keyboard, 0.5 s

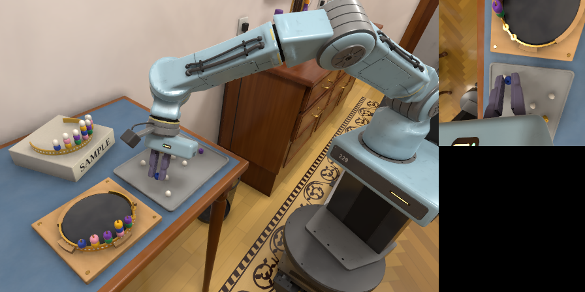R -96 430 444, -13 91 -40, -95 0 31, 12. Camera 1289, 6 61 79, 99 -10 0

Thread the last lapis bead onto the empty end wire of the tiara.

> a39 r8 s48 x5
